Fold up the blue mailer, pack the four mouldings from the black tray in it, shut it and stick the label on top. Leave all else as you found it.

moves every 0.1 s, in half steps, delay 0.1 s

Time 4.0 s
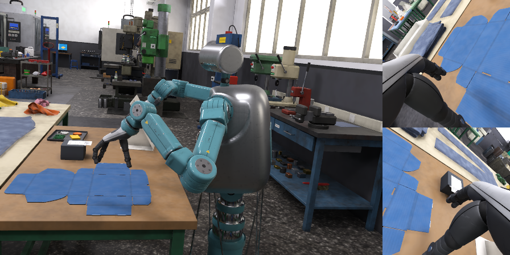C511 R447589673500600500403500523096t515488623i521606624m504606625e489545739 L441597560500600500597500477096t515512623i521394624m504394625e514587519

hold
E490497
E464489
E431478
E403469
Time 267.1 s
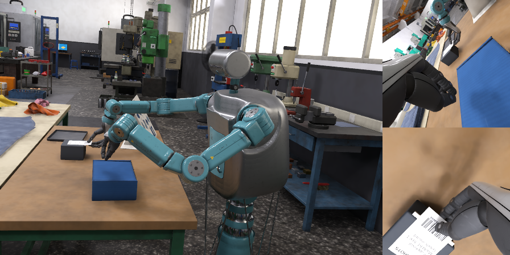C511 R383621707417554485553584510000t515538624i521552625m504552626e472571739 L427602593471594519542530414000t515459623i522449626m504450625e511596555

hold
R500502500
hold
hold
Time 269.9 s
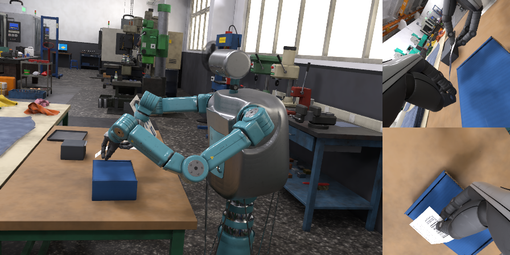C511 R434598625415549479548587512000t515541624i520552624m504551625e460566698 L427602593471594519542530414000t515459623i522449626m504450625e511596555

R531524450499498502500
R511508482
hold
hold
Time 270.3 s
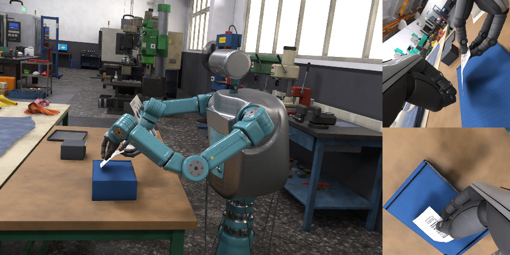C511 R439602616415548478547588513000t515541624i520552624m504551625e461568688 L427602593471594519542530414000t515459623i522449626m504450625e511596555

hold
hold
R500516500 L488522520500498500500e500498500
R502532501 L480542534e500498500
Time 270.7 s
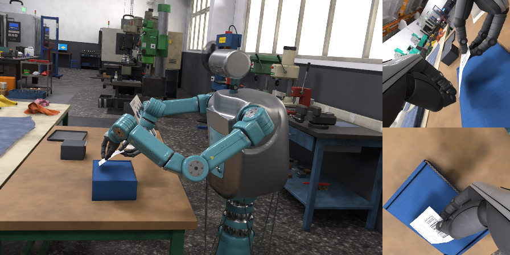C511 R439602616415548478547587513000t515541624i520552624m504551625e461568688 L427602593471594519542530414000t515459623i522449626m504450625e511596555

R503534503 L486534527500498500500e500498500
R506528502 Le501500498
R508526502
R508526502
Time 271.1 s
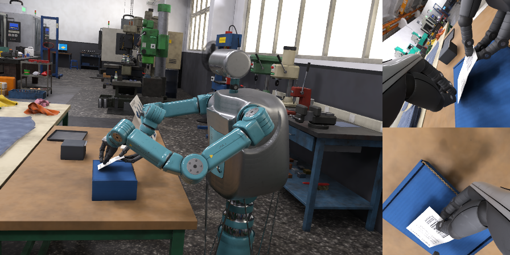C511 R440608616415548478547588513000t515541624i520552624m504551625e462571688 L425608598471594519543530415000t515459623i522449626m504450625e511595555

R504516501
hold
L500500500
hold
L497502503
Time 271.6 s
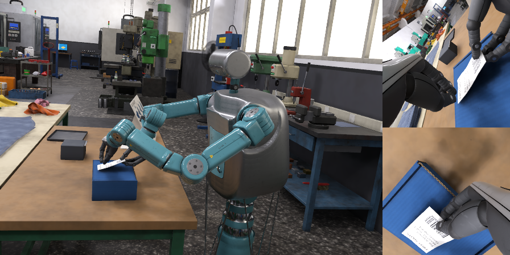C511 R441611616415548478547588512000t515541624i520552624m504551625e462573689 L425608598471594519543530415000t515459623i522449626m504450625e511596555

L492504521
L485508537500502500500
L484512543
L486514542500502500500
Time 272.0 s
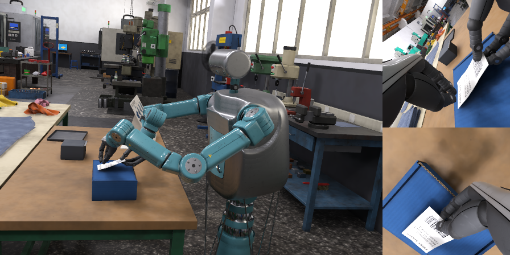C511 R441611616415548478547587513000t515541624i520552624m504551625e462573689 L423609602471594519542530415000t515459623i522449626m504450625e509595557

L490518528
L493522517
L497522510
L498524506
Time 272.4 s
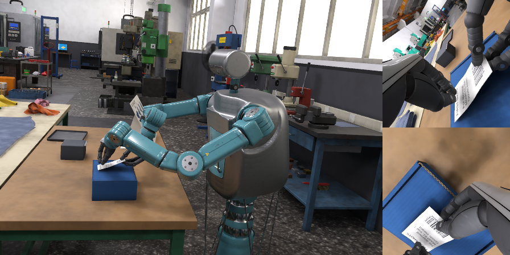C511 R441611616415548478547587513000t515541624i520552624m504551625e462573689 L421613609471594519542530414000t515459623i522449626m504450625e508595562

L499524504t501496500
L501522504
L499516502
L500516500t502488495i499510496m500504498
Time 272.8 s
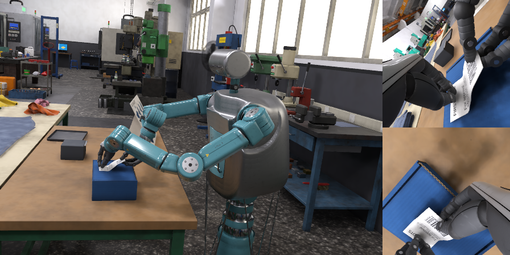C511 R441611616415548478547588513000t515541624i520552624m504551625e462573689 L421616610471594519541531414000t514457624i522448626m504450625e508597563

L499516502t503479489i498517492m500508495
Lt504475486i497520490m501510494
Rt500508497i500496498m501497499 Lt504477487i498519490m501509495
Rt500503499i500499499m500499499 Lt505478488
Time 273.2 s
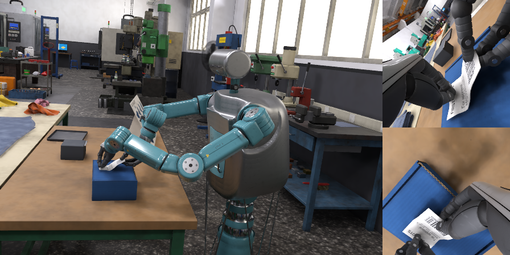C511 R441611616415548478547587513000t515541624i520552624m503552625e462573689 L421617610471594519541530414000t513454622i520449625m504450624e509597563

Rt500499500i500501500m500501500
Rt500499500i500501500m500501500 Lt505478489
Rt500498500i500502500m500502500 Li498519491
Rt500498500i500503500m500502500 Lt505477489
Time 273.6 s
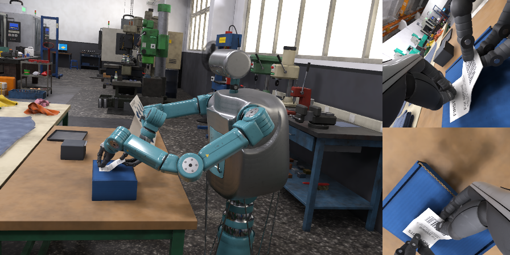C511 R441611616415548478547587513000t515539624i520553624m504553625e462573689 L420617610471594519541531414000t513453622i521450625m504451624e508597563

Rt500494500i500507501m500507500
Rt500488501i500515501m500511500
Rt500488500i500519500m500515499
Rt500491500i501517500m500510500
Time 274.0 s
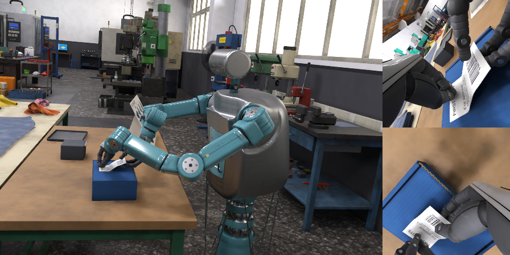C511 R441611616415548478547588513012t515533624i520560625m504560625e462573689 L420617610471594520542531414000t513453622i521450625m504450624e508597563

Ri501509500m501506500
Ri501498501
R504500501i500494501
R525494507
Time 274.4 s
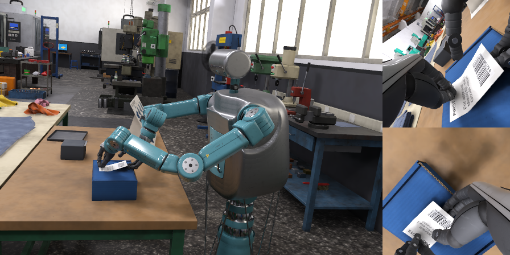C511 R441611616415548478547588512033t515525624i521575625m504571625e462573689 L420617610471594520541531414000t513453622i521450625m504450625e508597563

R546488513501500498500m500499499
R553484519501500496500i500498499m500498499
R543484523503500490500m500498500e494482513
R515484533505500483500e490468526
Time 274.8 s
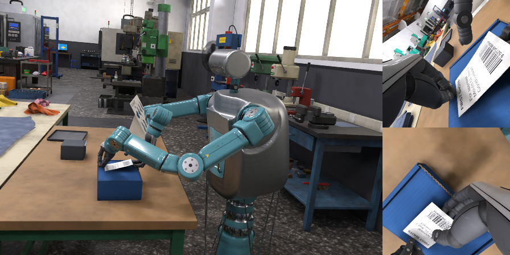C511 R448609619416549478547587513030t515524624i521569626m504571625e462573690 L421617610471594520541531414000t513453622i521450625m504450625e508597563

R490486541507500475500e490472537
R475492543506500471500e493486540
R468500541506502471500t500502500i500501500m500498500
R462508537506502479500t501501500i499500500m500499500
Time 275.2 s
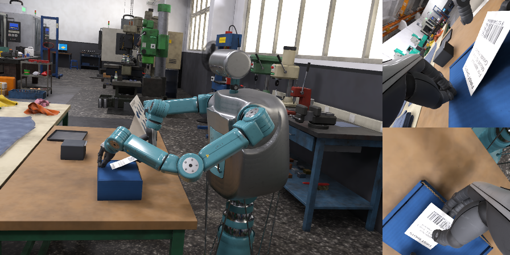C511 R449607627425563480561578516029t515524624i521569625m504569625e460568696 L421617610471594520541531414000t513453622i521450625m504450625e508597563

R460520530504500485500t501505499i500497499m500499499
R462528523t501509498i500494499m500498499 Lt505480490i498517492m501507496
R468534516t501511498i500493499m500497499 Lt503488494i499512495m500504498
R481534509 Lt502496498i500506498m500501500
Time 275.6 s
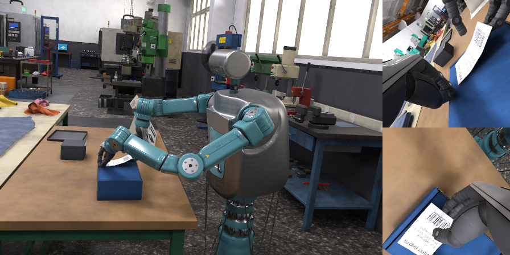C511 R441611633433572482570569518023t516529623i521566624m505568624e461569702 L421617610471594520541531414000t513453622i521450625m504450625e508597563

R491526502t500506498i500496499m500496499 Lt501504500i500501500m500499501
R498516499t500504499i500496499 L502508499t501498499i499504499m500501500
Rm500499501 L504506501497500497500t503487494i498512495m501505497
Rt499490503i500506502m499506503 L517506507489500488500t505477488i497519490m501509495
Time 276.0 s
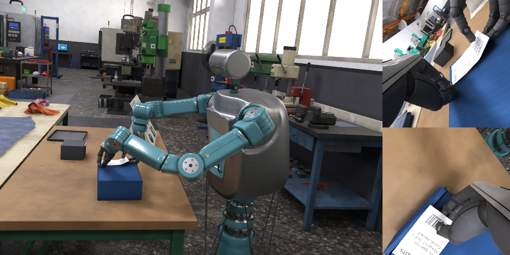C511 R439615634433572482570569518008t516538621i521561623m505561622e461571704 L421617610471594519541531414000t513455622i523449626m503449625e508597563

Ri501509503m499508504 L532506511479498479500t504477488i497519490
Ri501509503m499509504 L544508513481496480500t505478489i497517491
Rm499511504 L551508512489498487500m502508495
Ri500505501m499511504 L555508511495500488500t507478490
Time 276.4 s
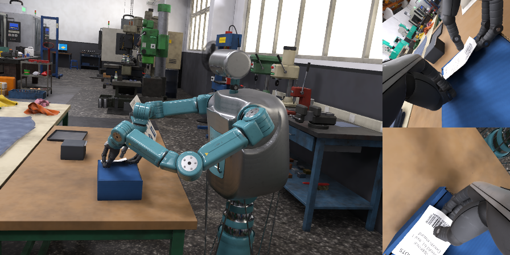C511 R439615634433572482570569518018t515530624i521565625m504560623e461571704 L427617612480598509545517413000t512452621i520452624m502450625e508596563

Rm499511504 L554508513497500489500e519512478
Rm499512503 L554508513497500489500m502509495e516504471
L551508512494500490500t506480489e514504479
Ri500503501m500512503 L526506505494500492500t504488493i500510495m501505497
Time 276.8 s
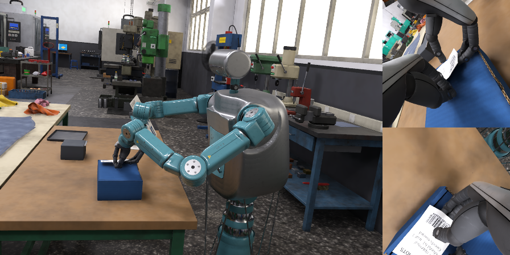C511 R439615634433572482570569518021t515528624i521566626m504562625e461571704 L438618615486599506547512412000t512451621i520452624m503449625e512599558

L500506500495500495500t502501499i502500500m500500499
Rm500513503 L487504496495500496500t501516501i502487502m499491501
Ri500502500 L483504495494498498500t500512502i501490503m499494502
Rm499513503 L480504496494498498500t500516502i501487502m499491501
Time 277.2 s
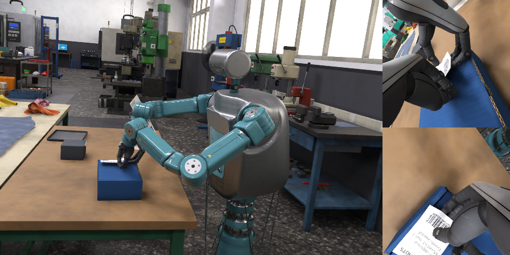C511 R439615634433572482570569518021t515528624i521566626m504563625e461571704 L441618615490599502547507412000t513454621i523451625m503447625e511598558

Rm499514503 L480504496492500500500t500507501i500489501m501496500
L481504495492500500500t501509501i500484501m501492500
Ri501501500 L479504494t501503501i499488501m501497500
R500512500502500501500m499515502 L469504493496500501500t501507501i499485500m501493500
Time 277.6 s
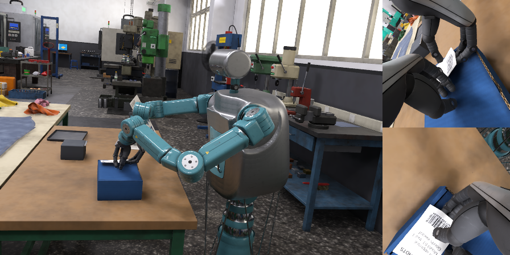C511 R439615634433572482570569518022t515528624i521567626m504563625e461571704 L437617614490600498547503412015t513468623i523440625m503438626e508595560

L457504490t501503500i497490499m500497499
Ri499500500m499516503 L449502488496498501500t501506501i496487499m500494500
Ri499500500 L449502488497498503500t501503501i496492499m500497500
Ri500499500 L449500488497500503500t500507501i497492499m501494500
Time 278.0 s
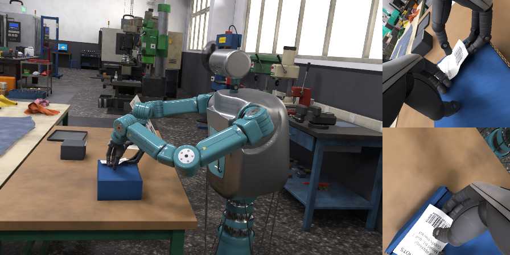C511 R439615634433572482570569518022t515528624i522567626m504563624e461571704 L431617613490599496547501412028t515473624i521428625m504433625e504590563

Rm500516504 L454502487497500503500t499506500i501501501
Rm500517504 L469502491t499506500i503505502m500497500
Ri500499500 Li501506501
Lt499500500i501499500
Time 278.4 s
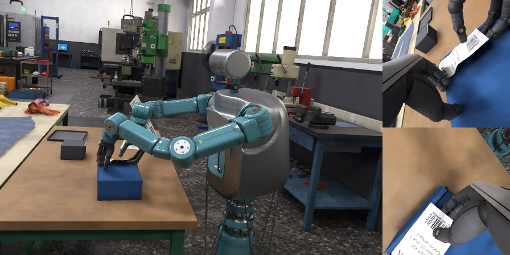C511 R438615634433572482570569518022t515528624i521566626m504564625e461571704 L421617610488599494548500412041t516481624i520422625m504427625e500584567

Rm499517503 Lt500493499i501501499m500502499
L498504499t500488498i501503499m500503499
Ri500499500m499515503 Lt501486498i500506500m500505499
R502512499t500504500m500500501 L502490492500500500500t500498500i500501500m500501500
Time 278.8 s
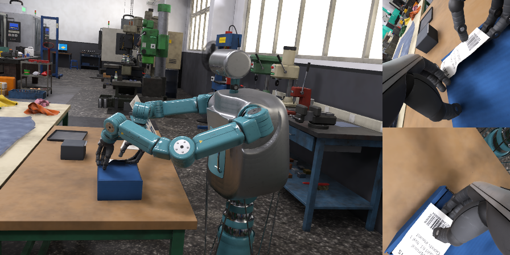C511 R438615634433572482570569518021t515528624i521565626m504564625e461571704 L420617610488599494548501412035t515476624i521424625m504428625e500584567

R502510499m500497501 L507468481503500503500t500500501i500501500m500501500
R501506498t500504500m500498500 L519452468512502508500t500501500i500501500m500502500
R498502499t500501499i500497499m500502500 L535452452521504514500t500499500
Rt500502499i500496499 L547458438528504518500t500499501i500503501m500504501
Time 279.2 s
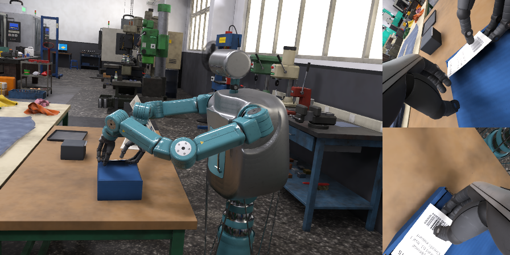C511 R439615634433573482570569518015t515532624i521564626m504560625e461571703 L422611607485599498547505412028t515472624i521426625m504431625e502585562

Rt500503499i500495499m500501500 L554460434531504521500i501503501m500504501
L541470449524504517500t500498501i501504501m500504501
L519486476t500496500i500506500m500505500
Lt500496500i500507500m500506500
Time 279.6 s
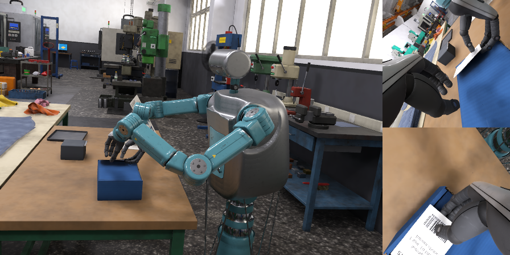C511 R439615634433572483570569518010t515534623i521559624m504560624e461571703 L432602595471594517543529414023t515471625i521430626m504435626e514595548

Rt500501500 Lt500496500i500507500m500506500
Lt500496500i500507500m500506500
Lt500496500i500507500m500506500
Rm500500501 Lt499495500i500507500m500506500
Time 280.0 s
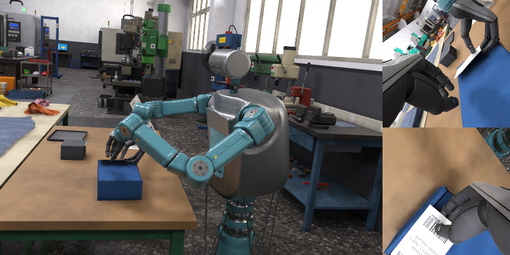C511 R439615634433572483570569518009t515536623i521559624m504560624e461571703 L432602595471594518542530414010t516466625i521438626m504442626e515595548

Ri500499500 Lt499495500i500507500m500505500
Rt500501500 Lt500495500i500507499
Lt500498500i500503499m500502499
Lt501495498i499505498m500503498
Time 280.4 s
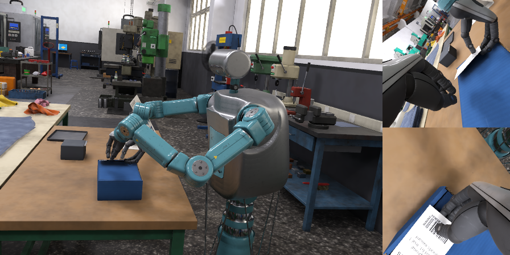C511 R439615634433572483570569518008t516536623i521558624m504559625e461571703 L432602595471594518542530414000t515460625i521447626m504449626e515595548

Rt500501500i500499500 Lt501494498i499505499m500502499
hold
Rm500499500 Lt500497499i500504499
Rt500501500
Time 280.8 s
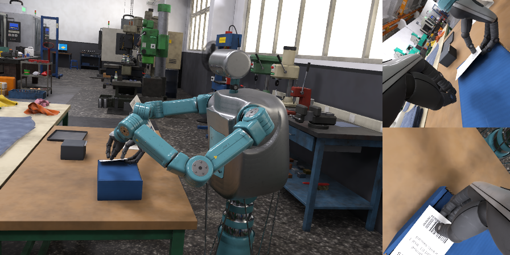C511 R439615634433572483570569518006t516537623i521557624m504559625e461571703 L432602595471594518542530414000t515459624i521449626m504450625e515595548

Ri500499500
hold
Lt501495499
Rt500501500
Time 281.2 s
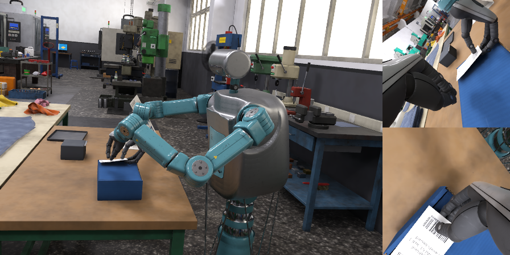C511 R439615634433572483570569518005t516538623i521557624m504558625e461571703 L432602595471594518542530414000t514460624i521451625m504451625e515595548

Ri500499500
L502500501t501496499i500500499
Rm500499500
Rt500501500 Lt501497499
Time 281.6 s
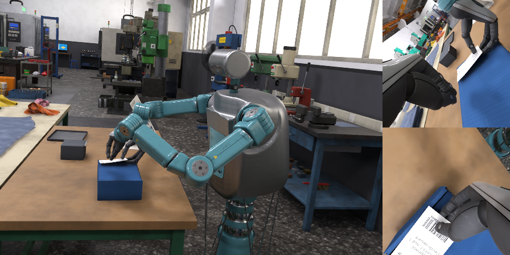C511 R439615634433572483570569518004t516538623i521556625m504558625e461571703 L432602595471594518542530414000t514460625i521451625m504451625e515595548

Ri499499500 Li500499500
hold
Rt500501500i500498500m500499500
hold
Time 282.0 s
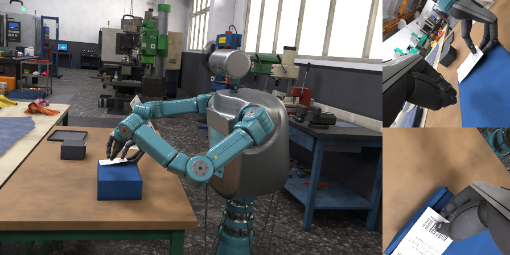C511 R439615634433572483570569518002t516539623i521556625m504557625e461571703 L432602595471594518542530414000t514461625i521451625m504451625e515595548

Rt500501500
Rt500502500m500499500 Lt500496498i501499500
Rt499500500
hold
